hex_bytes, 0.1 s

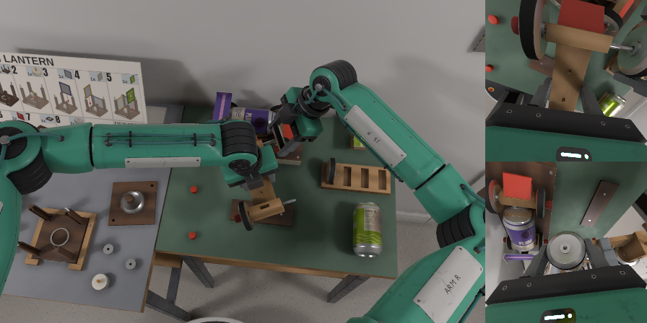R 47 862 456, -48 87 -13, 25 -1 -97, 64. L -2 891 362, 18 98 5, 95 -19 25, 51. Camera 1046, -4 91 42, 100 4 0

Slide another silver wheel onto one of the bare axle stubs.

7E880481580080080080E8008008008008008009F8
